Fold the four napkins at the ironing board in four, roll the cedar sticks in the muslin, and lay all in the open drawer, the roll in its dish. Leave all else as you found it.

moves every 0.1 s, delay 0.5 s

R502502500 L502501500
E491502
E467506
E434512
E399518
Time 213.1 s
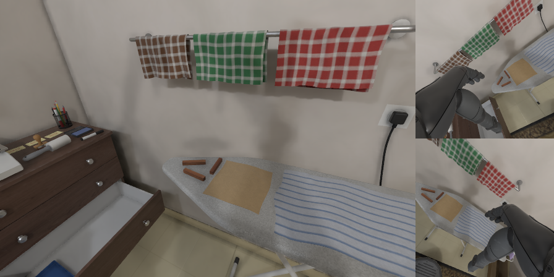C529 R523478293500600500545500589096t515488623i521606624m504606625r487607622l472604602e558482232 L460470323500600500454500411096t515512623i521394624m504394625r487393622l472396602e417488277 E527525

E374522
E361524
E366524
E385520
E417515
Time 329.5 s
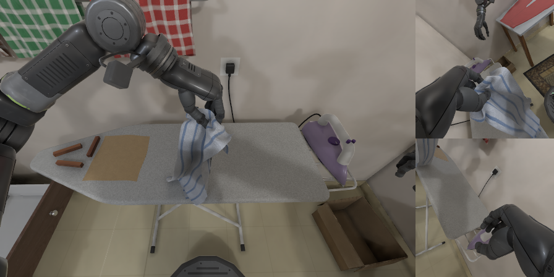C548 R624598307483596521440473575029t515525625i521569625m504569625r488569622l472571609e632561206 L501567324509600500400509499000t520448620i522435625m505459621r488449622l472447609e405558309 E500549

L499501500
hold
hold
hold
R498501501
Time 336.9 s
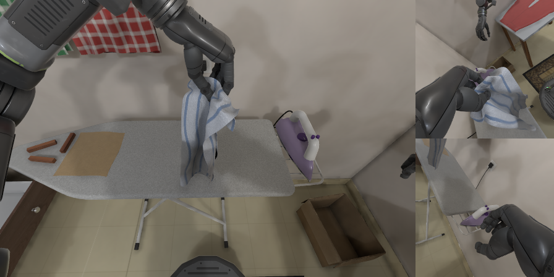C548 R626598307483596520438473574029t515525625i521569625m504569625r488569622l472571609e629561208 L502550325500600500400500500000t520448620i522435625m505459621r488449622l472447609e410543313 E500549

B496478500
B498489500
hold
hold
hold
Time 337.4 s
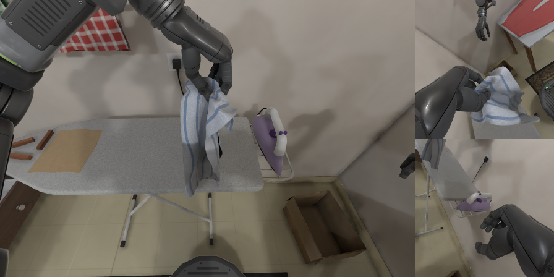C548 R625598307483596520438473574029t515525625i521569625m504569625r488569622l472571609e629561207 L501550325500600500400500500000t520448620i522435625m505459621r488449622l472447609e410543313 E500549

hold
hold
hold
hold
R497500500
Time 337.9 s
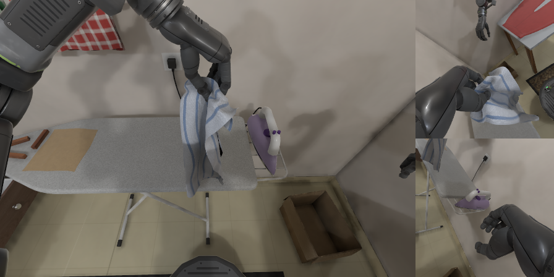C548 R625597307483596520438473574029t515525625i521569625m504569625r488569622l472571609e632561207 L501550325500600500400500500000t520448620i522435625m505459621r488449622l472447609e412543312 E500549

hold
hold
hold
hold
hold
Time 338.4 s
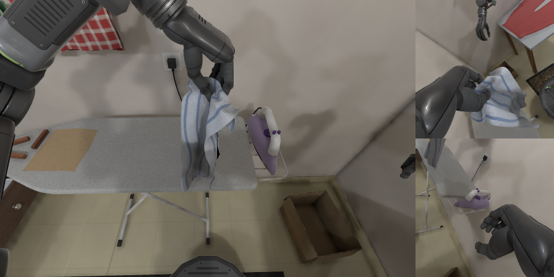C548 R626598307483596520438473574029t515525625i521569625m504569625r488569622l472571609e632561207 L502550325500600500400500500000t520448620i522435625m505459621r488449622l472447609e413543313 E500549

hold
hold
hold
hold
hold
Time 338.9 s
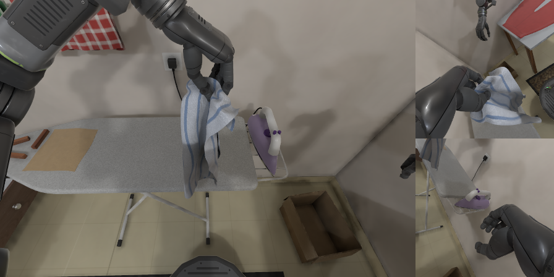C548 R626598307483596520438473574029t515525625i521569625m504569625r488569622l472571609e632561207 L502550325500600500400500500000t520448620i522435625m505459621r488449622l472447609e413543313 E500549

hold
hold
hold
hold
hold
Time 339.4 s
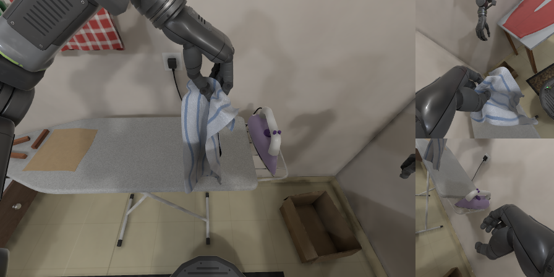C548 R626598307483596520438473574029t515525625i521569625m504569625r488569622l472571609e632561207 L502550325500600500400500500000t520448620i522435625m505459621r488449622l472447609e413543313 E500549

hold
hold
hold
hold
hold
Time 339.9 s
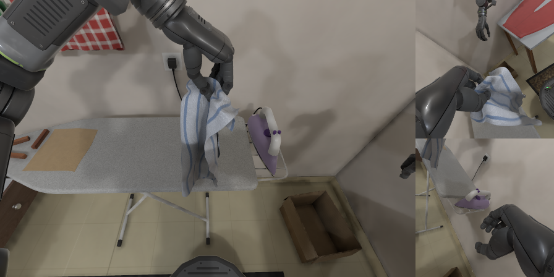C548 R626598307483596520438473574029t515525625i521569625m504569625r488569622l472571609e632561207 L502550325500600500400500500000t520448620i522435625m505459621r488449622l472447609e413543313 E500549

hold
hold
hold
hold
hold
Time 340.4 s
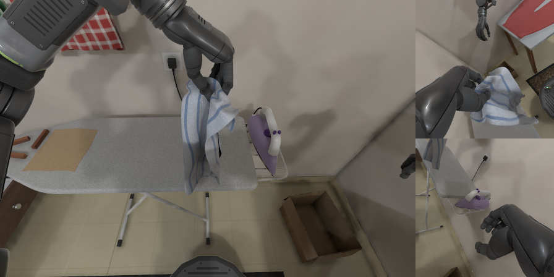C548 R626598307483596520438473574029t515525625i521569625m504569625r488569622l472571609e632561207 L502550325500600500400500500000t520448620i522435625m505459621r488449622l472447609e413543313 E500549

hold
hold
hold
hold
hold
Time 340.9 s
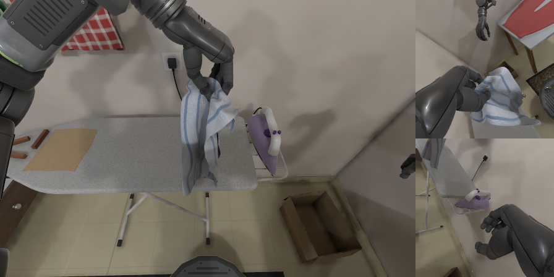C548 R626598307483596520438473574029t515525625i521569625m504569625r488569622l472571609e632561207 L502550325500600500400500500000t520448620i522435625m505459621r488449622l472447609e413543313 E500549

hold
hold
hold
hold
hold
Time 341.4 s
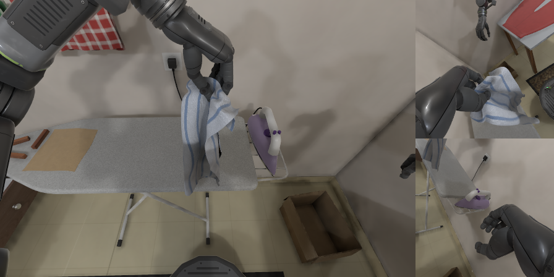C548 R626598307483596520438473574029t515525625i521569625m504569625r488569622l472571609e632561207 L502550325500600500400500500000t520448620i522435625m505459621r488449622l472447609e413543313 E500549

L500503497
L502505494
L504509490
L506511488
L507514487
L507515487
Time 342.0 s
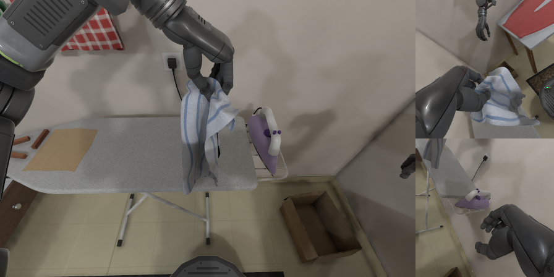C548 R626598307483596520438473574029t515525625i521569625m504569625r488569622l472571609e632561207 L502550325500600500400500500000t520448620i522435625m505459621r488449622l472447609e413543313 E500549

L506517488
L505517490500499499500
L505519493
L504521495
L504524496
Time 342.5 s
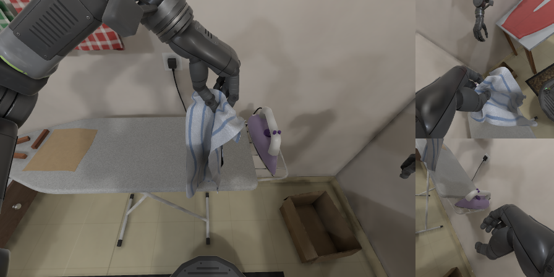C548 R626598307483596520438473574029t515525625i521569625m504569625r488569622l472571609e632561207 L505554320500600500400500500000t520448620i522435625m505459621r488449622l472447609e413545313 E500549

L504526497
L503526497
L502525497
L502524498
L502521499
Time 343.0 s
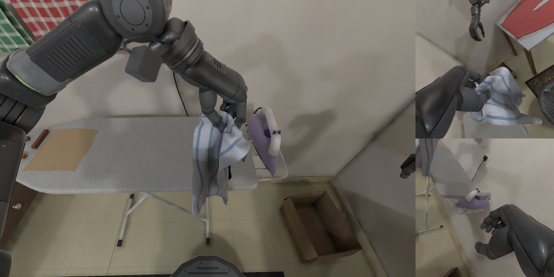C548 R626598307483596520438473574029t515525625i521569625m504569625r488569622l472571609e632561207 L508563316500600500400500499000t520448620i522435625m505459621r488449622l472447609e413549314 E500549

L502518500
L502514501500499500500
L501510506500498500500e503499501
L501507512500497500500e502497501
L501506520500497500500
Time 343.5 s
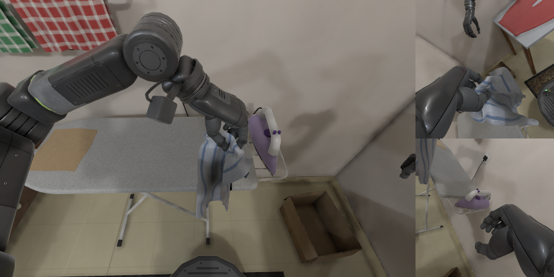C548 R626598307483596520438473574029t515525625i521569625m504569625r488569622l472571609e632561207 L510575314500600500400500499000t520448620i522435625m505459621r488449622l472447609e413556313 E500549

L501506524500497500500
L500506527500496500500
L500506526500496500500
L499507524501495500500
L499508521501493500500
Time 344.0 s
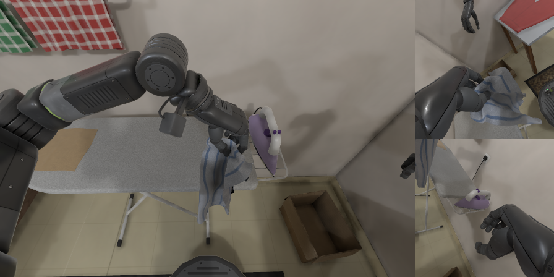C548 R626598307483596520438473574029t515525625i521569625m504569625r488569622l472571609e632561207 L512581316500600500400500497000t520448620i522435625m505459621r488449622l472447609e413559313 E500549

L499508520500491500500
L499510519500491500500
L499512519500491500500
L499512518500491499500
L499512517500491499500
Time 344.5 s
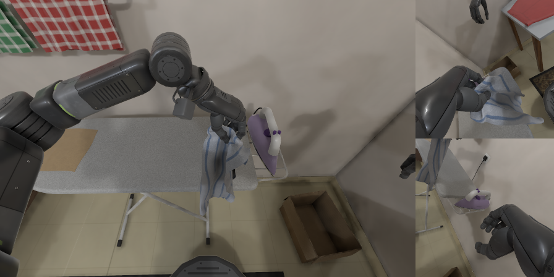C548 R625598307483596520438473574029t515525625i521569625m504569625r488569622l472571609e632561207 L512584328500600500401500490000t520448620i522435625m505459621r488449622l472447609e415560314 E500549

L498511515501492500500
L498509512501494500500
L499507508500495500500
L499505504
hold
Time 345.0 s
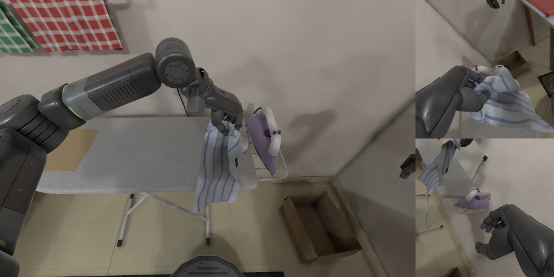C548 R625598307483596520438473574029t515525625i521569625m504569625r488569622l472571609e632561207 L512589338500600500403500475000t520448620i522435625m505459621r488449622l472447609e416562314 E500549

hold
hold
hold
hold
hold
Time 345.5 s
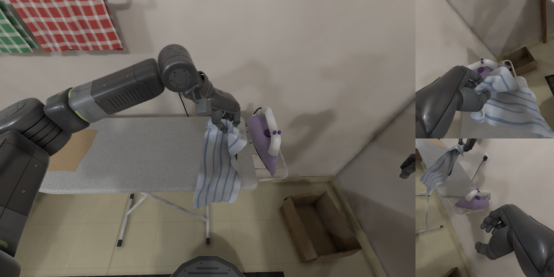C548 R625598307483596520438473574029t515525625i521569625m504569625r488569622l472571609e632561207 L512593344500600500406500465000t520448620i522435625m505459621r488449622l472447609e416564314 E500549

hold
hold
hold
L499503502500498500500
L499506505500496500500
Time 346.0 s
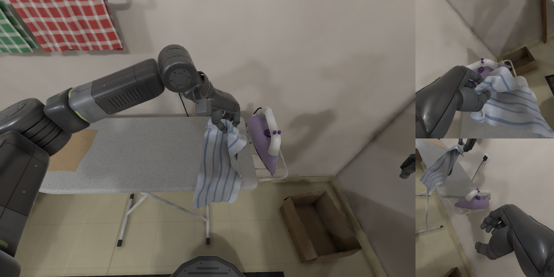C548 R625598307483596520438473574029t515525625i521569625m504569625r488569622l472571609e632561207 L512593344500600500406500465000t520448620i522435625m505459621r488449622l472447609e416564314 E500549

L499509508500493500500
L499511511500491500500
L499514513501489500500e502499501
L499515514501488500500
L499515515501488500500
L499516515500488500500
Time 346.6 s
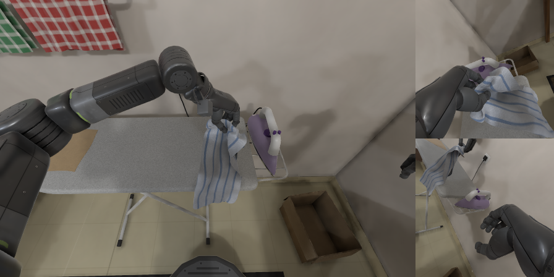C548 R625598307483596520438473574029t515525625i521569625m504569625r488569622l472571609e632561207 L512594345500600500408500462000t520448620i522435625m505459621r488449622l472447609e416564314 E500549

L499516515500487500500
L499516514500487499500
L499516514501488500500
L499516514501488500500
L499515514500489500500
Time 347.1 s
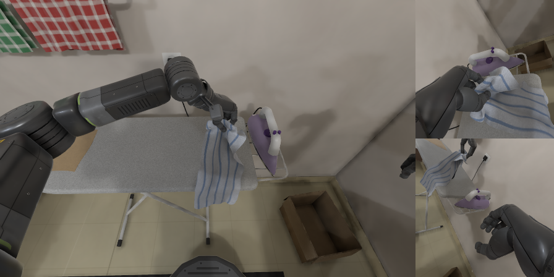C548 R625598307483596520438473574029t515525625i521569625m504569625r488569622l472571609e632561207 L512600352500600500417500444000t520448620i522435625m505459621r488449622l472447609e418565314 E500549

L499516514500489500500
L499516514500490500500
L499516514501490500500
L498516514501490500500
L499517514500490500500
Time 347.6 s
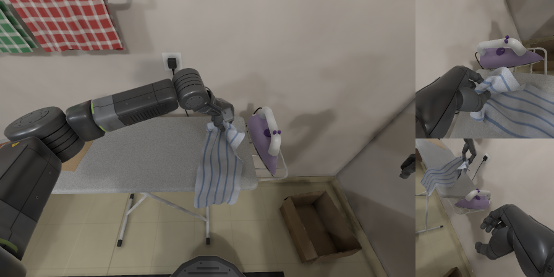C548 R625598307483596520438473574029t515525625i521569625m504569625r488569622l472571609e632561207 L512608359500600501431500428000t520448620i522435625m505459621r488449622l472447609e421569314 E500549

L499517514500490500500
L499516514500489500500
L499515514501490499500
L499516514501490499500
L499516514500490500500e513502502
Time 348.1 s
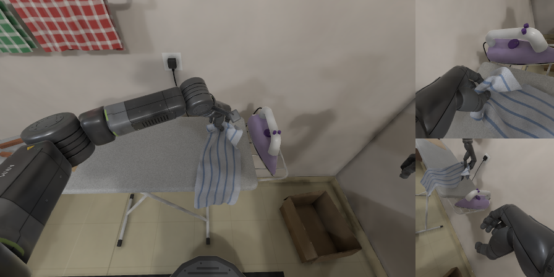C548 R625598307483596520438473574029t515525625i521569625m504569625r488569622l472571609e632561207 L512616366500600500445500417000t520448620i522435625m505459621r488449622l472447609e425573315 E500549

L499515514500490500500e513500502
L499514515501492500500
L499515515502493500500
L499515515502493500500
L499515514502493499500
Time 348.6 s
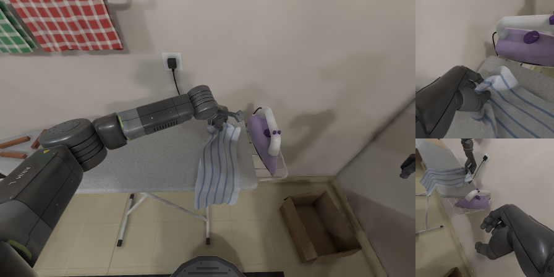C548 R625598307483596520438473574029t515525625i521569625m504569625r488569622l472571609e632561207 L512624374500600500461501408000t520448620i522435625m505459621r488449622l472447609e430577315 E500549

L499515514502493499500
L499514515502493499500
L499513514502494500500
L499512512502494500500
L499510510502495500500
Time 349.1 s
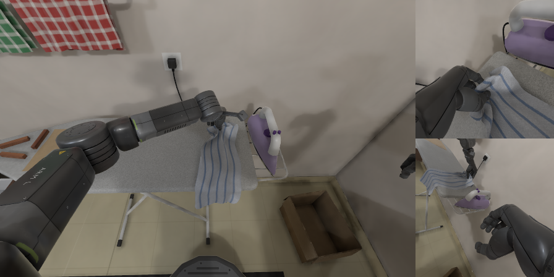C549 R625598307483596520438473574029t515525625i521569625m504569625r488569622l472571609e632561207 L512631381500600502474502403000t520448620i522435625m505459621r488449622l472447609e437579315 E500549

L499507507
L499504504501499500500
hold
hold
hold
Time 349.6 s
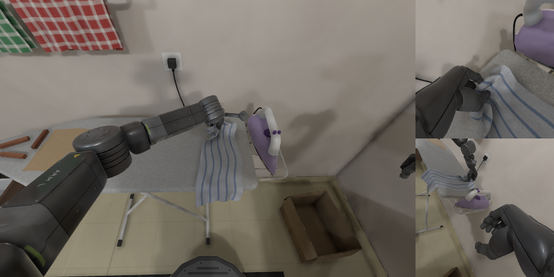C549 R625598307483596520438473574029t515525625i521569625m504569625r488569622l472571609e632561207 L512637388500600505485505401000t520448620i522435625m505459621r488449622l472447609e443581314 E500549

hold
hold
hold
hold
hold
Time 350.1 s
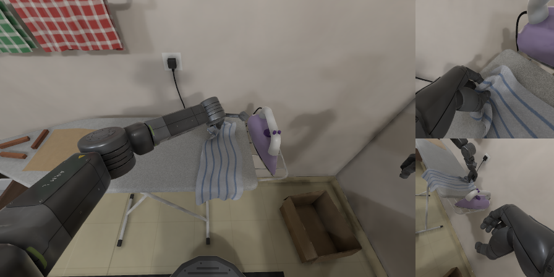C549 R625598307483596520438473574029t515525625i521569625m504569625r488569622l472571609e632561207 L512639390500600506487506401000t520448620i522435625m505459621r488449622l472447609e446582314 E500549

hold
hold
hold
hold
hold
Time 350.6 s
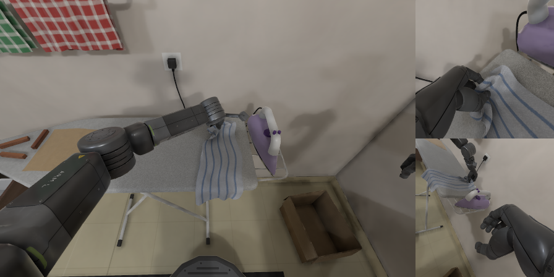C549 R625598307483596520438473574029t515525625i521569625m504569625r488569622l472571609e632561207 L512639390500600506487506401000t520448620i522435625m505459621r488449622l472447609e445582314 E500549

hold
L499502502499501500500
L499503504499503500500
L499504507498505500500
L498505508497506500500
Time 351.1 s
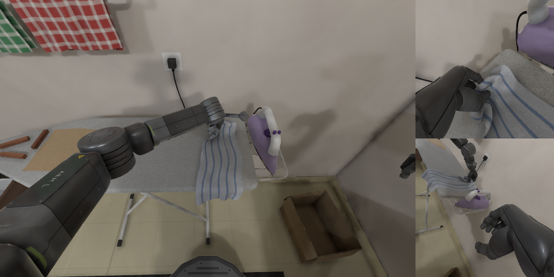C549 R625598307483596520438473574029t515525625i521569625m504569625r488569622l472571609e632561207 L512639390500600506487506401000t520448620i522435625m505459621r488449622l472447609e445582314 E500549

L497506510497508500500
L497507511498509500500
L497507511498509500500
L497506509499509500500
L497505507500507500500
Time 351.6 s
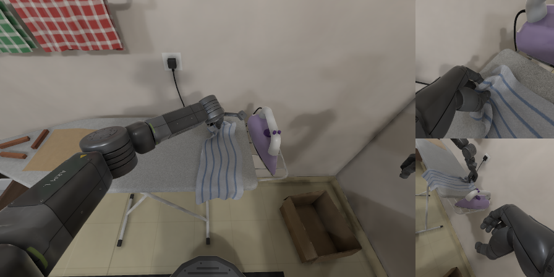C548 R625598307483596520438473574029t515525625i521569625m504569625r488569622l472571609e632561207 L511640392500600503482503402000t520448620i522435625m505459621r488449622l472447609e447582314 E500549

L497504505501505500500e503495501
Le501494502
L498501501
hold
hold
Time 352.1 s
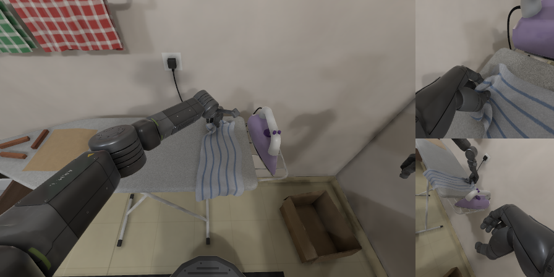C549 R625598307483596520438473574029t515525625i521569625m504569625r488569622l472571609e632561207 L510642397500600500467500406000t520448620i522435625m505459621r488449622l472447609e452581314 E500549

hold
hold
L499502500
L499503500
L499504499
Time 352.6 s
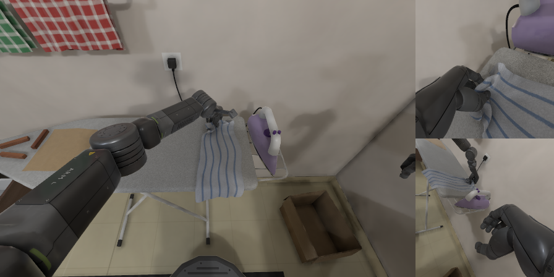C549 R625598307483596520438473574029t515525625i521569625m504569625r488569622l472571609e632561207 L510643398500600500464500407000t520448620i522435625m505459621r488449622l472447609e453580315 E500549

hold
L499503500
hold
hold
hold
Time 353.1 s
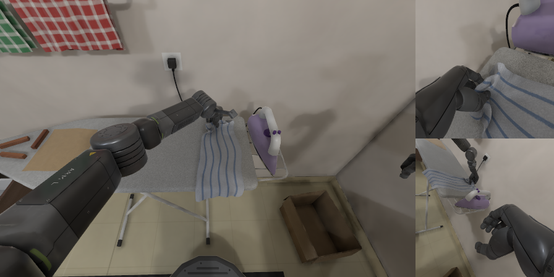C549 R625598307483596520438473574029t515525625i521569625m504569625r488569622l472571609e632561207 L510644398500600500464500407000t520448620i522435625m505459621r488449622l472447609e453580315 E500549

L499501499500501500500m500504499
L499501500t499484490i498516494m500498501r499496500l499496501
Lt496507501i499503499m499487503r499488501l498487502
L500501501t494530505i499491500m499469505r500477501l499478501
L500501502t494536505i499487501m499464505r501482500l501479500
L500501502t495535503i500486501m500470501r501490499
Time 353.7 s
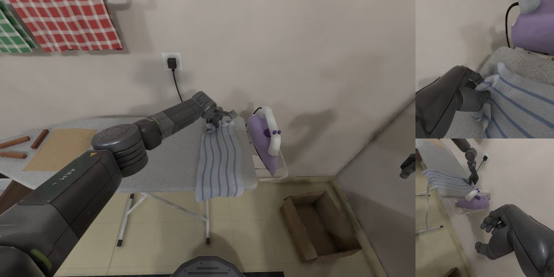C549 R625598307483596520438473574029t515525625i521569625m504569625r488569622l472571609e632561207 L510644398500600500464500407000t520448620i522435625m505459621r488449622l472447609e453580314 E500549

L500501502t499515500i500493500r500492499l502493499
L501501502t500504500i500499500m500491499
L501501503m500501500
L500501503m500504500l500499500
L500501503t500499500
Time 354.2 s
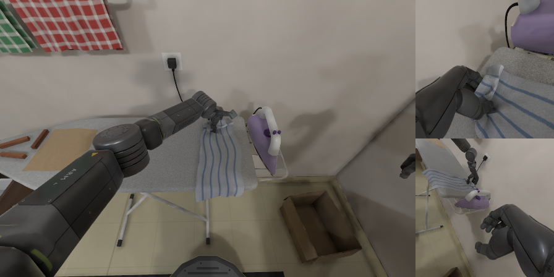C549 R625598307483596520438473574029t515525625i521569625m504569625r488569622l472571609e632561207 L510644398500600500463500407033t515476624i521426626m504430626r488429622l471425610e454580314 E500549

L500501503i500499500
L500502503
L500502503
L500502502i500498499
L500502502500501500500
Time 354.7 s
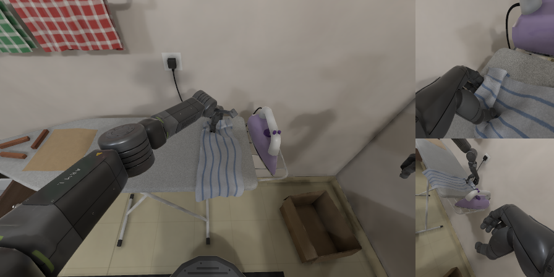C549 R625598307483596520438473574029t515525625i521569625m504569625r488569622l472571609e632561207 L511644400500600500463500407047t515484624i521424626m504421625r487422622l473421609e457580314 E500549

hold
L499502501i500499500
Ll500499500
Lt500495500i500502501r500505500l500505500
Lt501491499i500504500m500502500
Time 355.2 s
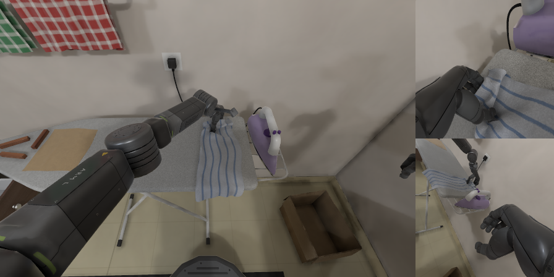C548 R625598307483596520438473574029t515525625i521569625m504569625r488569622l472571609e632561207 L511644401500600500463500407047t515484624i521423625m504422625r487422622l473420609e461579314 E500549

Lt501487499i500506500m500503500
Lt501491499r500503500l500503500
Lm500503500r500503500l500503500
Lt500499500r500504500l500504500
Lt499501500m500502500
Lr500503500l500503500
